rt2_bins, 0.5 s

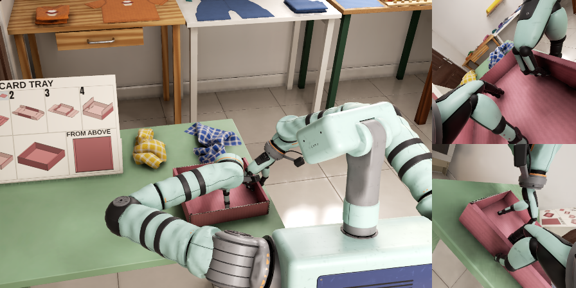R 571 72 19, 1 0 -100, -12 99 0, 3, tips 13 32 103, 15 48 104, 3 48 103. L 550 179 14, 3 -6 -100, -98 -20 -2, 81, tips 13 11 103, 18 -88 105, 3 -90 105. Base. Camera -542 397 972, 81 -15 -57, -16 -99 3

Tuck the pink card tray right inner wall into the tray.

0 129 129 137 128 128 128 254 128 128 128 128 128 128 128 128 128 130 130 158 128 128 128 0 128 128 128 128 128 128 128 126 127 128 128 128
